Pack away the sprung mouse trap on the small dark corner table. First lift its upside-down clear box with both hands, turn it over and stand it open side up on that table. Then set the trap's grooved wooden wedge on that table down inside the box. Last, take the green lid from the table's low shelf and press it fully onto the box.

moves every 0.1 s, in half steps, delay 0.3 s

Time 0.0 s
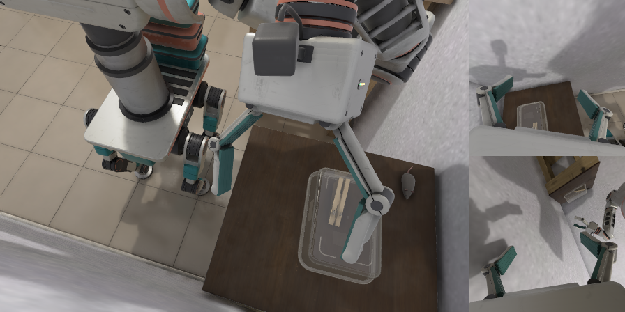C564 R368567304577531445562481576144e273606380 L511575265487572432422535552144e568590340

hold
R514506503502496498500 L506504500504498500500
R536516510504490498500 L518508499510496503500
R567528516508484496500 L532516500516494505500
R595538521510478495500 L544524498522490507500
R611542522508476492500 L554530503526488505500
R619542518504476492500 L560536505528484505500
R624536513500478494500 L561536511526484503500
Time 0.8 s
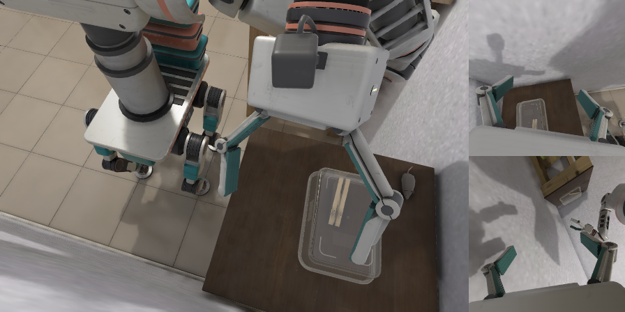C564 R377571306582532452555477580144e277609375 L515577265488576437420530552144e569589341

R626532509494478494500 L563538513526482503500
R626524501488482495500 L563538515526482503500
R626518495482484493500e591544445 L561540517528482503500
R627508485474488493500 L561538517526482503500e511480529
R627502477468492490500 L561538517526480501500e514472533
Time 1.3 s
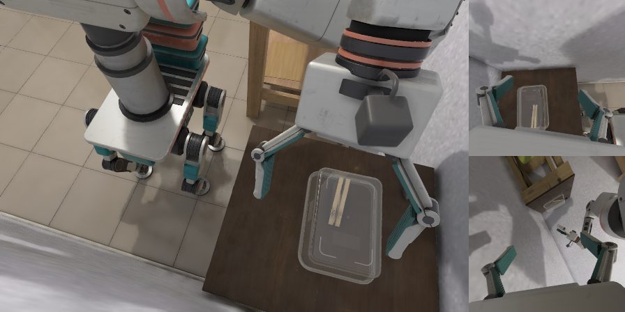C564 R403578309590527466540476588144e291617363 L528585267491587451413517546144e570588346

R624494468462496490500 L563536519526480501500e516464535
R620492464461498488500 L561536521526480501500e514464533
R616494460459500488500 L561534521526482501500e513460527
R616500458457500488500 L559534521526482501500e511462523
R616512460458498490500 L553530519524484501500e511464523
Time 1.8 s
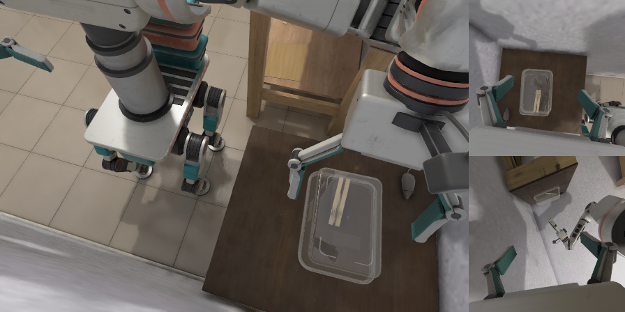C564 R429579304594514468533493594144e312626353 L541593271494594468407506536144e573582353

R614526462462496490500 L541524516518486501500e507470516
R612542470470494492500 L528514509512490501500
R605558476478492493500
R599574479488492495500
R589588479496492496500 L502502500
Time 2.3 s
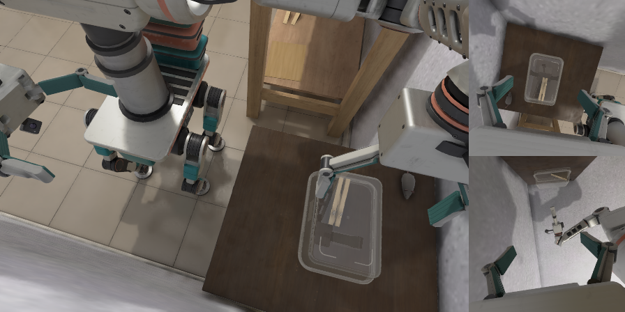C564 R454582297595498469531517594144e330630350 L551598275495598482403500526144e575576357

R581598478506492498500
R569604474514494499500
R562610469522496499500
R552614465528498501500
R542602464528500501500
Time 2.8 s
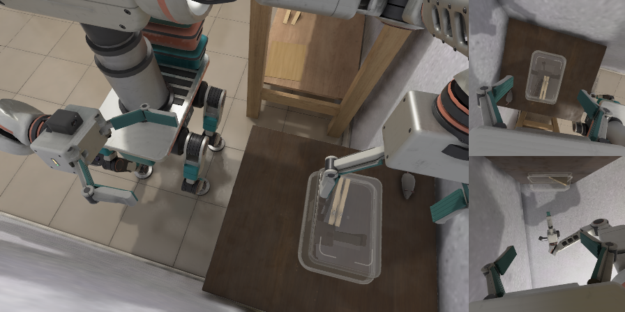C564 R473599293597494476525518595144e340630348 L552599275495598483403500525144e575575357

R530582470524502501500
R517554479516502501500
R509530488510502503500
hold
hold
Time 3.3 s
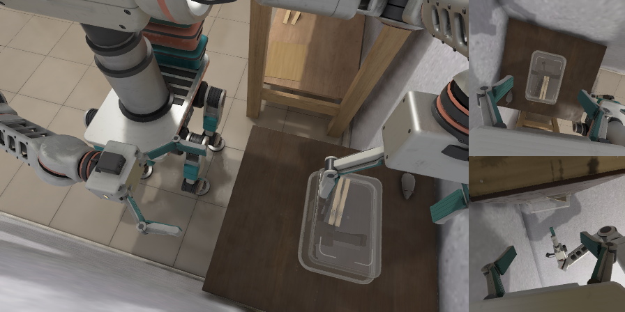C564 R482618287597499476524502597144e348631348 L552599275495598483403500525144e575576357

hold
hold
R500508500e498506498 L500508500
R500526500502500498500e494522492 L500524498502500498500e498516496
R500548500504500498500e491544487 L500546498504500498500e494534496
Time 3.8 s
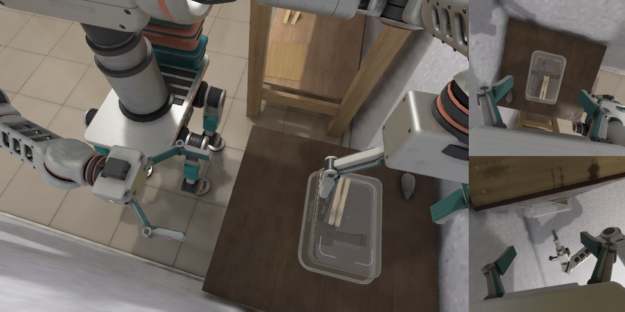C564 R482620287597500475525500597144e348630348 L552599275495598483403500525144e575576357

R500566500e491562485 L498564498e492548498
R500570500e491572487 L498570498e492556504
R500560502e495574490 L500562500e492554506
R500548500e500576492 L500550502e492548508
R500532498498500500500e506578496 L500532502498500502500e492538508
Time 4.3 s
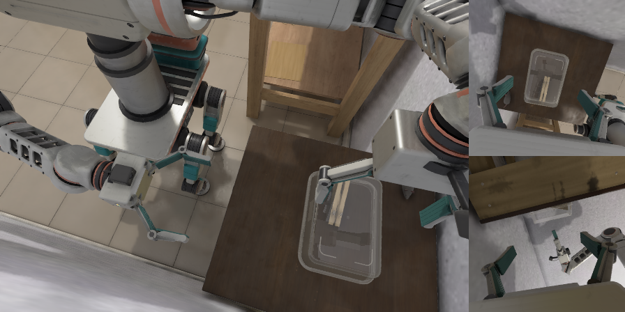C564 R483630287597500475525498597144e347639346 L551608275496599485403500525144e574583357

R500510498496500500500e510554499 L500514502496500502500e494522508
R500500498496500502500e506528500
Re504506500
R500498502 L502500502
hold
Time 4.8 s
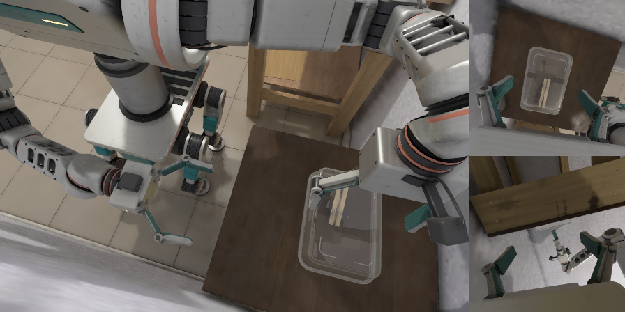C564 R482636286597500475525500597144e348652345 L551615275496598483403500525144e572590359

hold
hold
L500500500
L500500498502502500500
hold
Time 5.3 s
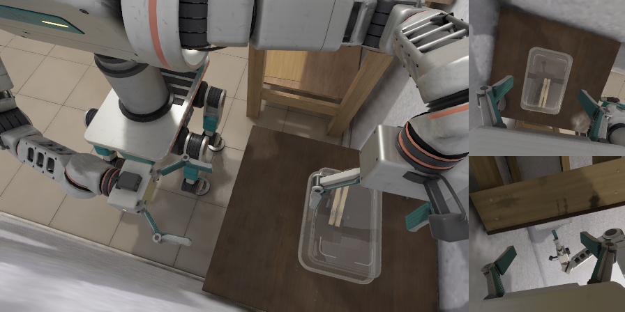C564 R482636287597500475525500597144e348652345 L552615276496598483403500525144e572590359

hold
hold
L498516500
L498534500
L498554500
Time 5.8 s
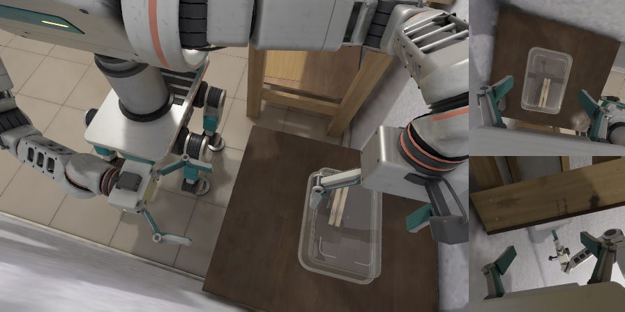C564 R482636287597500475525500597144e348652345 L552615275495599484403500526144e572589358

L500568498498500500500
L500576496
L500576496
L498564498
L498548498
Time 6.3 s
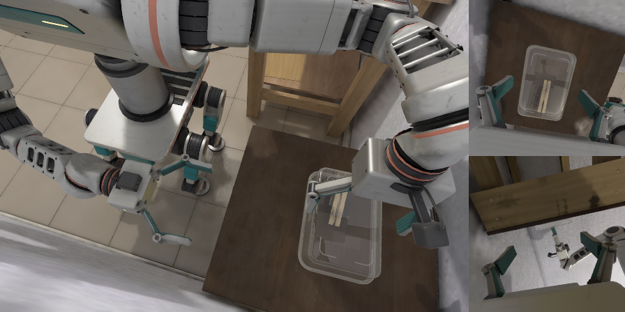C564 R482636287597500475525500597144e348652345 L552625275496598483403500526144e571596361

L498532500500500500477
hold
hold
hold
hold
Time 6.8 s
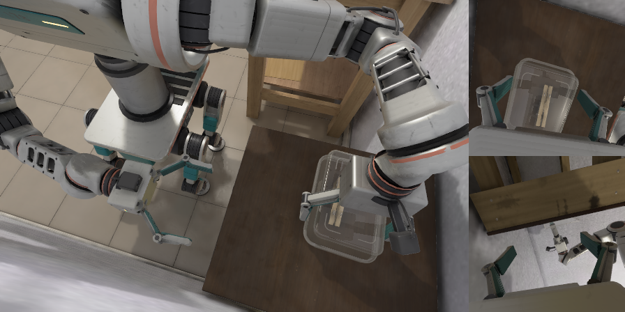C564 R482636287597500475525500597144e348653345 L551634275496598483403501526132e569602362

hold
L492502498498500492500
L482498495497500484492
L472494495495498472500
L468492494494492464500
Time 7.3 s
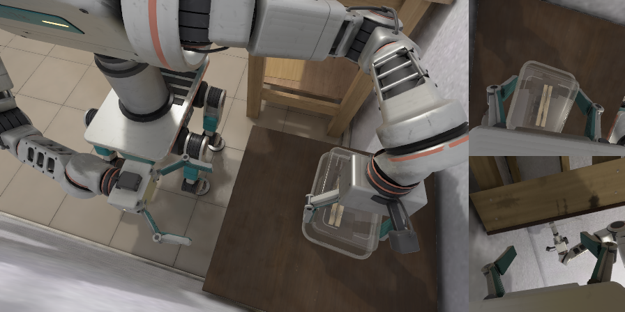C564 R482636287597500475525500597144e348652345 L551634275497598482403501526127e569601362

L468490494492488458500
L466490492490482455500
L459492486492478458500
L451496481494472464500
L443502475497466476500
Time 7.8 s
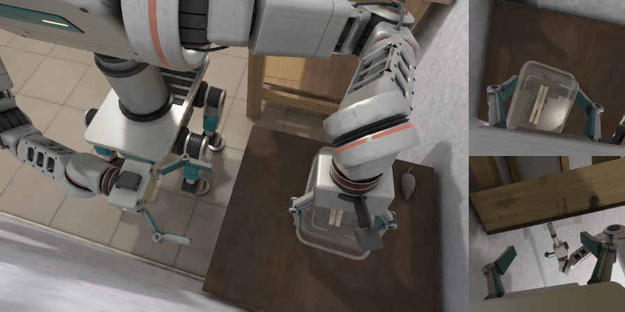C564 R482636287597500475525500597144e348652345 L545631274520596479405524520126e572594357

L441508473501460488500
L445512475502456496500
L451514477502454502500
L461516482499456510500
L471520486497458516500
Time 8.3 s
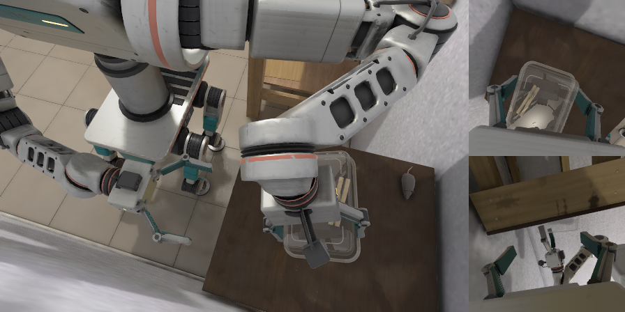C564 R482636287597500475525500597144e348653345 L535629269539591484408539496126e572580335

L478522491497462522500
R502500498 L482524495495462524500
L486524499493464526500
L488524503491464526500
L490524505491464524500
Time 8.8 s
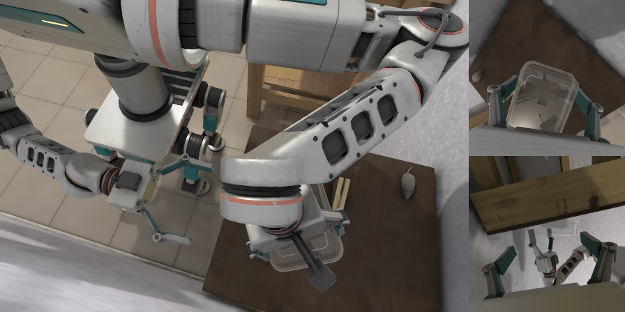C564 R482636287597500475525500597144e348653345 L528630266531595492409527468126e570578328

L488524507491462524500
L487524509491462520500
L487522511491460518500
L485518511493458512500
L485514511498456506500
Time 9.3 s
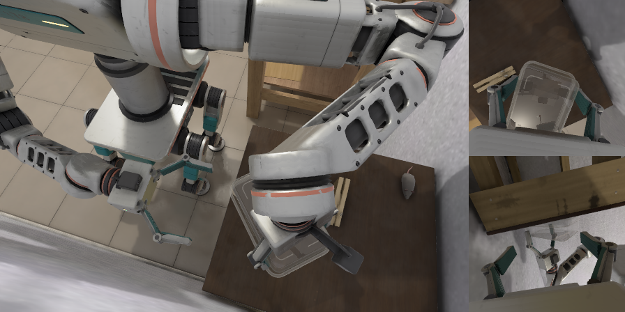C564 R482636287597500475525500597144e348652345 L526633268515598489418506443126e572581337

L481512513500454502500e499500482
L483510517500450502500e499506484
L493508522500448502500
L503506522500450502500
L511506523500454502500
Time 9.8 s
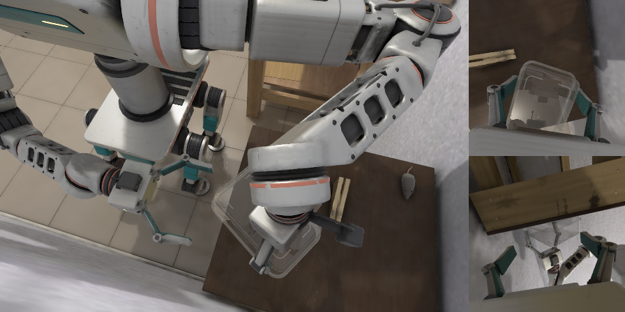C564 R482636287597500475525500597144e348652345 L523635270515598490438501422126e572581336

L513504521500458502500
L511504519500466502500
L507502514500472500500
L505502510500480500500
L504502506500484500504
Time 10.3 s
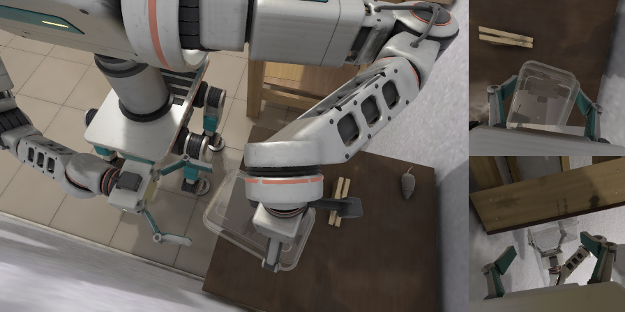C564 R482636287597500475525500597144e348653345 L524635274516599494465500406126e572582338

L502502504
hold
hold
hold
L500502500
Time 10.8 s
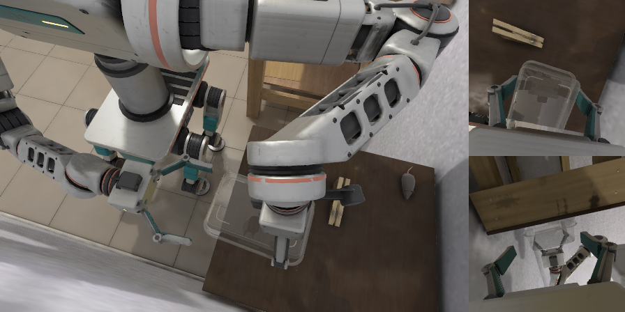C564 R483636287597500475525500597144e348652345 L525635275516599496475500403126e572582338

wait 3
L500502500500492500500
L500502498500484500500
L500502498500478500500
L500502498500476500500e499502488
L500502498
L500502498500490500500
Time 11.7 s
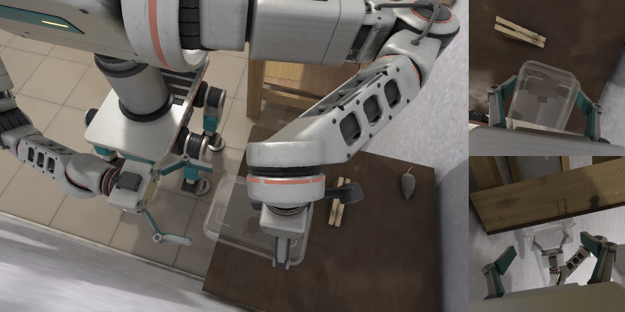C564 R482636287597500475525500597144e348653345 L525635275517599497481500402126e572581337

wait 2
L500502500
hold
Re491492489
Re478480471
Re466466454
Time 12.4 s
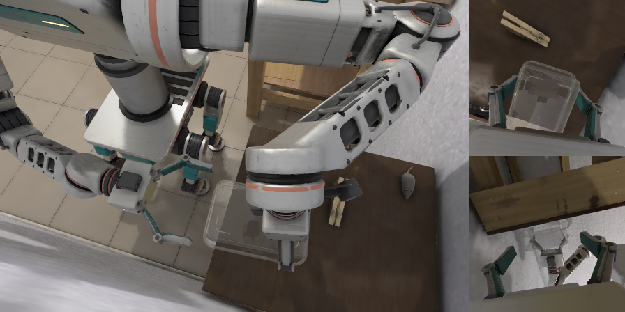C564 R482636287597500475525500597144e348652345 L525635275517599498489500401126e572581336

Re465460446
Re469458448
Re474460455
Re478464461
R512500495500498500500
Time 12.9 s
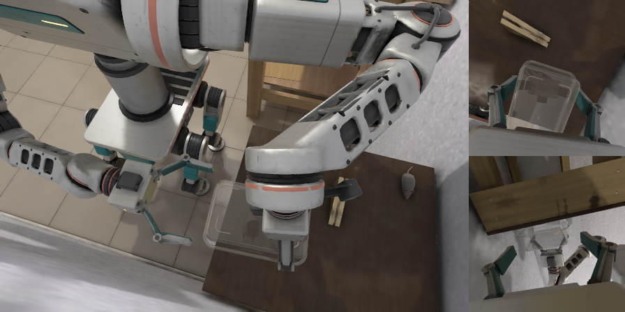C564 R482636286597500475525500597144e343646337 L525635275517599498489500401126e572581336

R533500484500494500500
R553500475
R566500471500494500500
R557502479
R535500486
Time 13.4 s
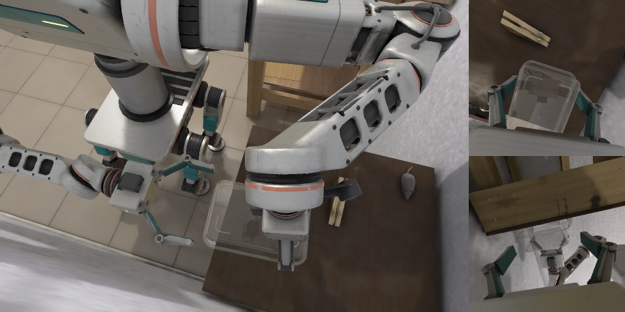C564 R486636285597500477523500597144e343636326 L524635275517599498489500401126e572581336

hold
hold
R502500498500500502478
hold
hold
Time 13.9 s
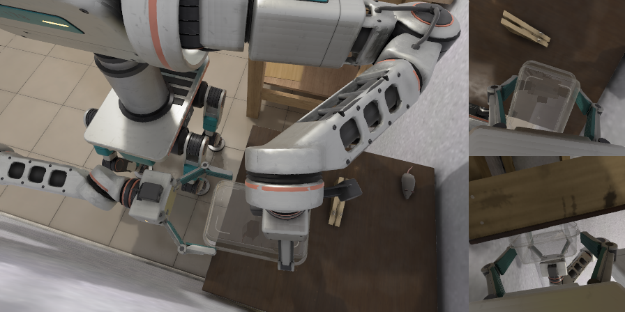C564 R494636282598500479521500598144e349626319 L524635275517599498489500401126e572581336

hold
hold
hold
R500500502500500500496
hold
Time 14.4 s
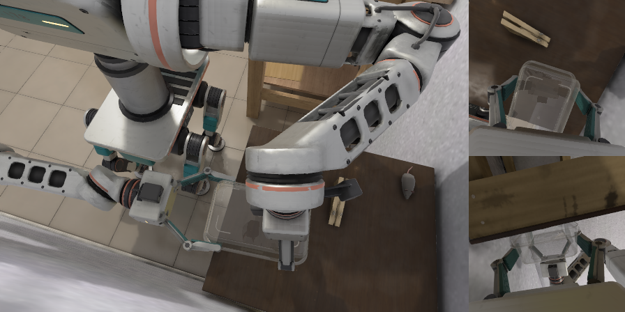C564 R494636282598501479521500598124e350627319 L525635275517599498489500401125e572581336

hold
L500502500500500500504
hold
hold
hold
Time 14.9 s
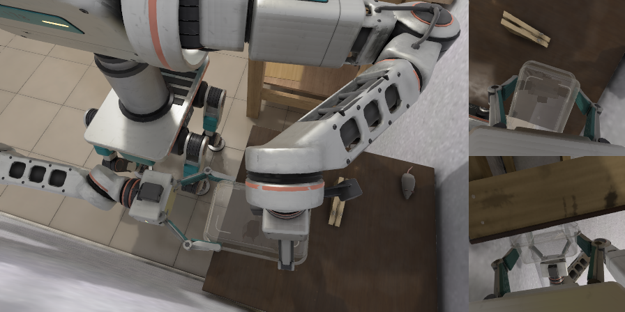C564 R494636282598501478522500598124e350628320 L525635275517599498488500401125e572581336

hold
L500502498500500500519
hold
hold
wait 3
L500490500
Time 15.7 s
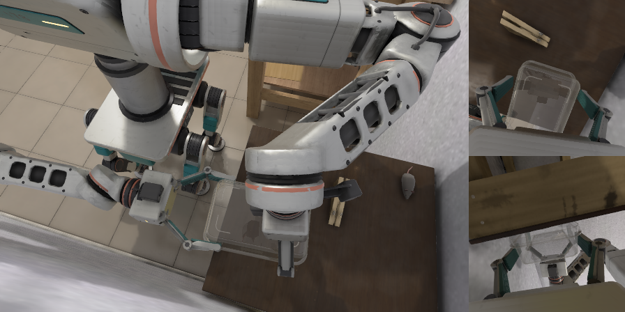C564 R494636282598501479521500598126e350627320 L525635275517599498488500401144e572581336

L500468500
L506444498
L516426497
L530430492498502508460
L545446488491506520460
L553466489484510529460
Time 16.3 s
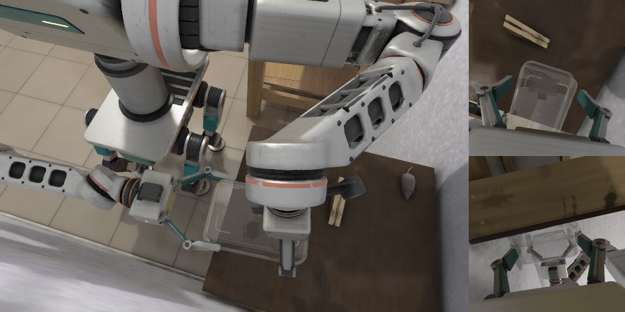C564 R494636282598501479521500598125e350627320 L525629275517599498488500401144e572580336

L555480489478512535460
L551490491478514537460
L544496492478514537460
L540504494478514537460
L534512496476514537460
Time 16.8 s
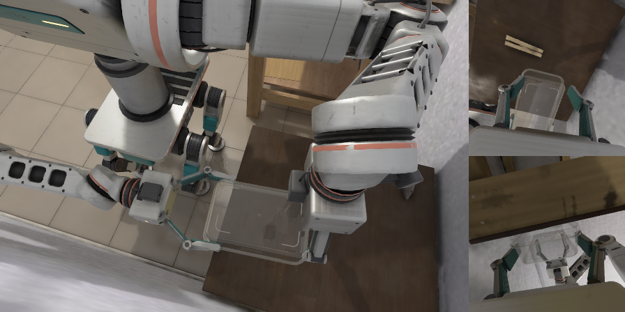C564 R494636282598501479521500598125e349627320 L534620273500599488484489402102e572590349

L526518497476514537460
L520526499476514537460
L514530501478514537484
L508534500478514539500
L498540502480512533500
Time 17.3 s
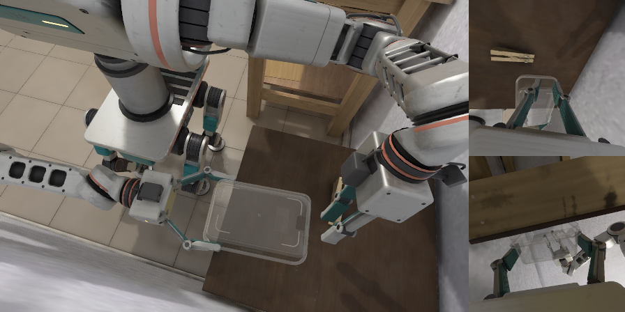C564 R494636282598501479521500598125e350627320 L542621272472592474480467408003e567609360

L488546503487508521500e457572512
L480546507e464556508
Re502498500 L476538507
L476526507500500500500
L476514507
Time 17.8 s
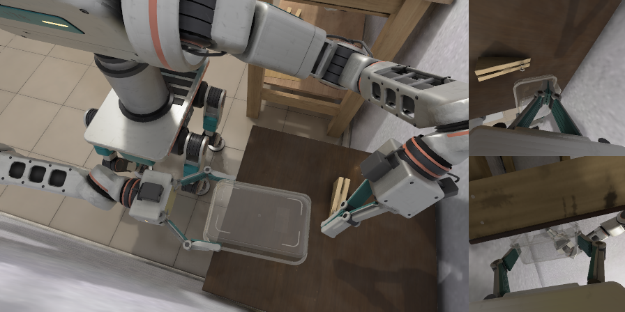C564 R494636282598501479521500598125e350627319 L542629272449579465482450415000e558625364

L482506505
hold
hold
hold
hold
